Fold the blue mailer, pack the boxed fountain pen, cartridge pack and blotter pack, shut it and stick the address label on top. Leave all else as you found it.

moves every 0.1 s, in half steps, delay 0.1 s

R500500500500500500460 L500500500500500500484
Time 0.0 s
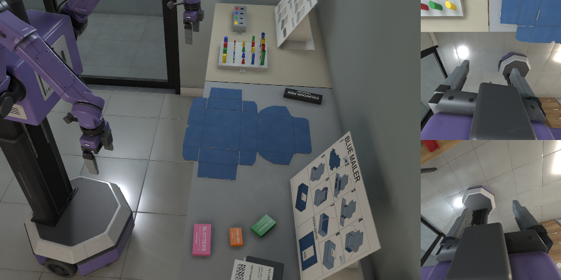C545 R419739461500600500473500404094e360631489 L486734634500600500473500404094e417644601

R518516527500500500460 L488504474
R547542569500500500460 L468512434500500500483
R557552585500500500460 L449518396
R545542566500500500460 L436524375500500500484
R524522535502500499487 L432524366e439480416
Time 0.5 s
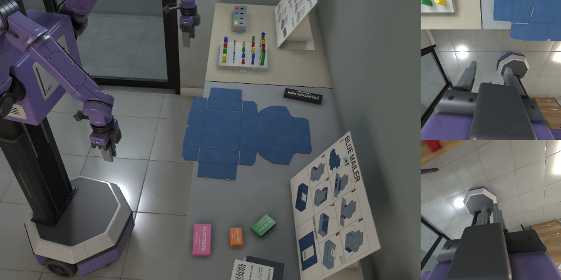C545 R425745471499600500473499404000e367634492 L480737623500600500473500404047e412641594

L426524363500500500484e436484415
L425524361e435484431
L426524363498500501485e437480460
L429526363e440476487
L430526365498500501484e448476504
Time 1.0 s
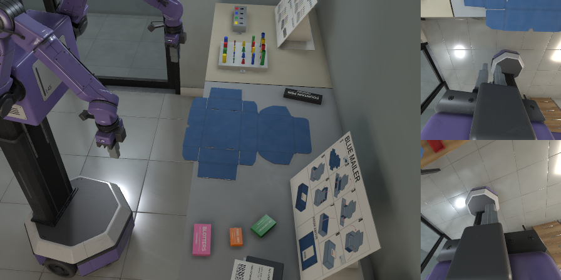C545 R426746472500600500473500404000e368634492 L466741596501600500473500404016e400637582

L429526363e457478513
L429524363e468482514
L442518386e480488513
L463512425e490494510
L482506463498500501500e496498508
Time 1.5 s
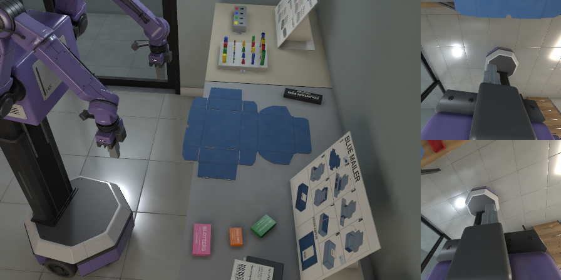C545 R426746472500600500473500404000e368634492 L455746574501600501473501404000e393634583

L495502486e500500507
hold
hold
hold
B500500504
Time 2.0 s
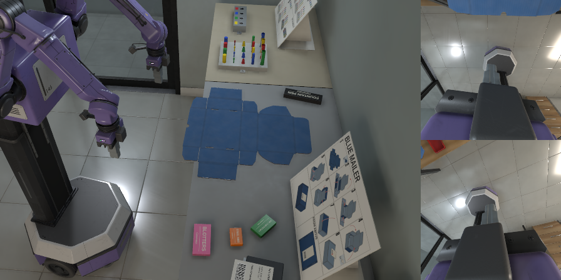C545 R427746473500600500473500404000e368634492 L454746571500600500474500404000e393634584

B500500514
B500500530
L500500503 B500500545
R501500504 L499500506 B500500558
R501500504 B500500568
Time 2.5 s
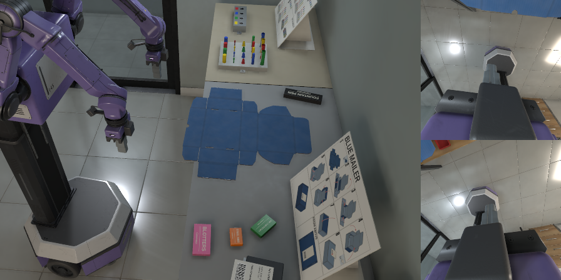C545 R435746483500600501484501401000e374634496 L451746584500600500485500401000e389634590

B500500575
R500498503 B500500579
B500500579
R500498500500498500500 B500500576
R500500500 B500500570
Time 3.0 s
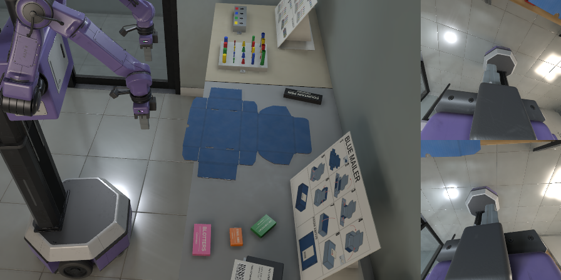C545 R449746512500600500511500401000e387634508 L437746614500600500512500401000e376634602

B500500561
R499500498500500500500 B500500550
B500500536
B500500521
R499500496 L500500497 B503500507
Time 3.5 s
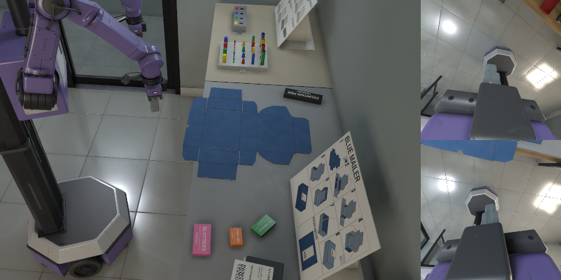C545 R454746530500600500527500404000e393634516 L426746628500600500527500404000e368634607

L502500496 B512500500
B527500499
B542500500
B553500500
B561500500
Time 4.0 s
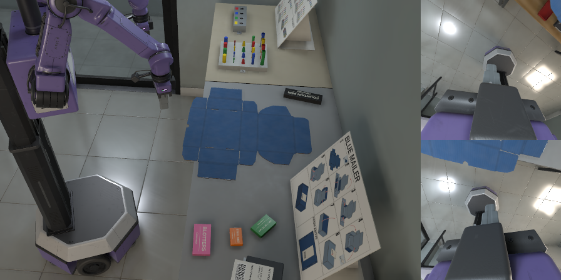C545 R465746533500600501528500404000e403634519 L436746631501600500527500404000e376634610

B564500501
B563500501
B556500501
L497498500 B547500501
B534500501
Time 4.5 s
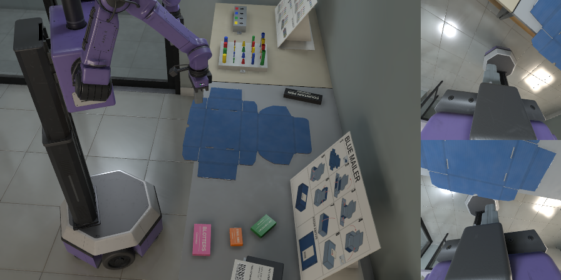C545 R495746542500600500528500404000e432634527 L467746640500600500528500404000e406634619

B519500500
B506500495
B500500482
L495496496 B499500464
R499500496500502500500 B499500447
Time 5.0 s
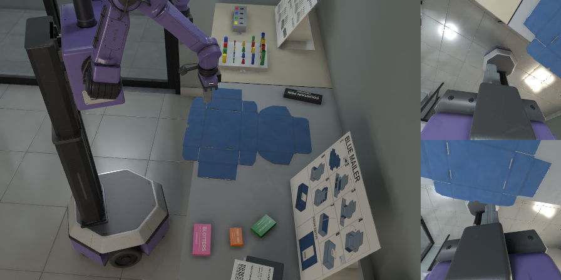C545 R500746541500600500525500403000e441634529 L475746640500600500525500403000e416634621

L508502497 B500500435
R504502495 B500500429
B500500429
L496498498 B500500434
B500500444
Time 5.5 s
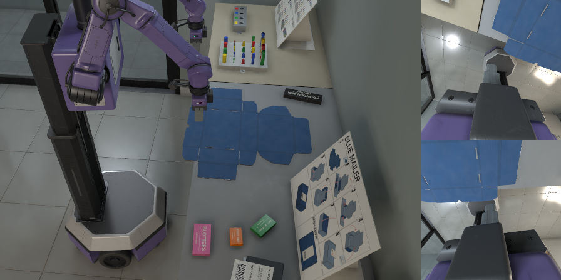C545 R491746512500600500499500400000e429634516 L491746614500600500500500400000e430634611

B500500458
B500500476
R501500504 L501500504
L499500506
R501500504
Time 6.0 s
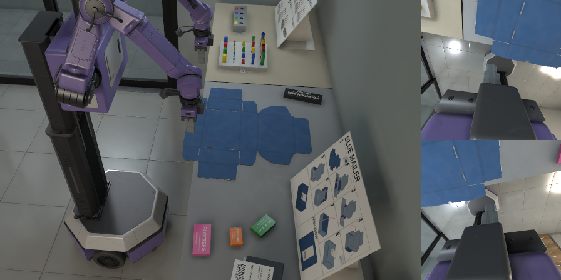C545 R487746504500600500491500400000e425634512 L495746606500600500492500400000e433634607

hold
hold
hold
hold
hold
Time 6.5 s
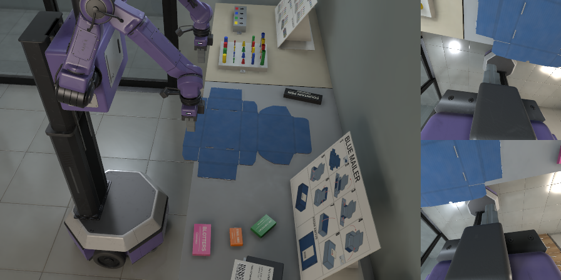C545 R487746504500600500491500400000e426634512 L495746606500600500492500400000e433634607

R497546502500498500500 L500546503500504500500
R496592505500496500500 L501592504500506500500
R495636506500494500500 L502636506500510500500
R498652507500494500500 L506652508500510500500
R496656505499492498500 L504656509500512500500
